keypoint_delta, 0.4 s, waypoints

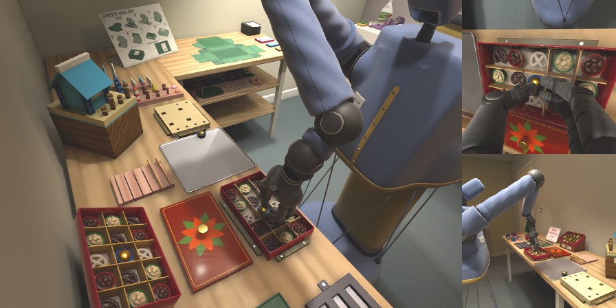R 139 621 493, -14 96 24, 50 27 -82, 4, tips 0 -15 176, 15 11 177, -15 12 177. Base. Camera 674, 3 65 76, 100 -5 0

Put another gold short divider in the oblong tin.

R500501501497499504502502495t500501500i500506503m500506503 B499500500
